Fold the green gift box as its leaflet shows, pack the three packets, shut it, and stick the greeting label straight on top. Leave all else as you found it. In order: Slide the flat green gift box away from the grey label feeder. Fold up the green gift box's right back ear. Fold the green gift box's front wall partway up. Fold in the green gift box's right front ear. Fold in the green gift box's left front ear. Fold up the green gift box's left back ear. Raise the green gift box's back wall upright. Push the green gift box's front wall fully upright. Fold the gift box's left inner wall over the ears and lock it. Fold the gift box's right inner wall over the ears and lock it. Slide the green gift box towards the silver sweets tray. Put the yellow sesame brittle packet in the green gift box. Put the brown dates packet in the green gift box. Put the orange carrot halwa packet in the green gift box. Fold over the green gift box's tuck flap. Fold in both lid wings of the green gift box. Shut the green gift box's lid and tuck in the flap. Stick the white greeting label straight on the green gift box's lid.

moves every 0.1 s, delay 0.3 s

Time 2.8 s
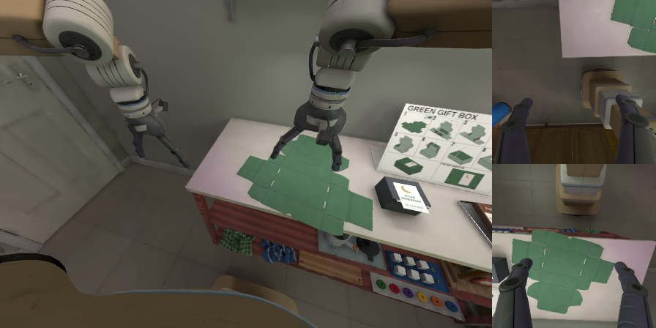C546 R524575325500600500401500516126t500426646i500574647e556498278 L427586327500600500599500483126t500575646i500426647e389504291 E510546

hold
hold
hold
hold
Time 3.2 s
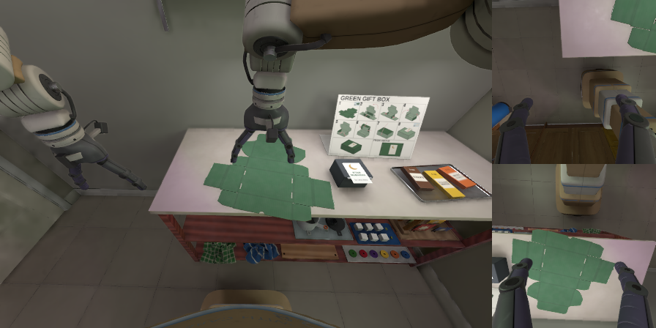C545 R508575328500600500400500500126t500426646i500574647e548498286 L412587314500600500600500500126t500575646i500426647e381504272 E500545

hold
R501500498 L502500499
R501506498e497513504 L502505499e497517506
R502514498e497525507 L501513499e494533509
R502522499e498533509 L500522498e494538508
R501527499e499535510 L501526499e497532506
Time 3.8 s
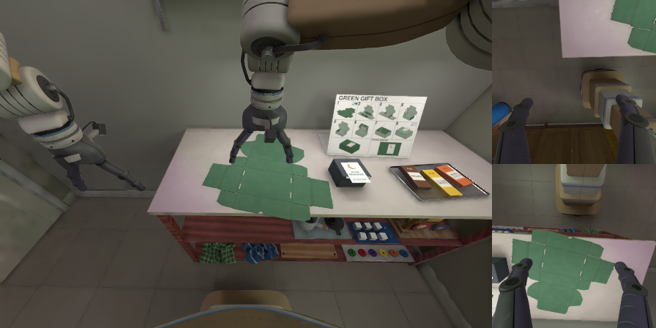C545 R507575328500600500400500499126t500426646i500574647e548498287 L412587314500600500600500500126t500575646i500426647e381504272 E500545

R501525498e498533508 L502524499e500526504
R502521498e497530506 L502521498e501522503
R502520498e497527504 L501519498e501521502
R502519498e497524502 L501518498e501521502
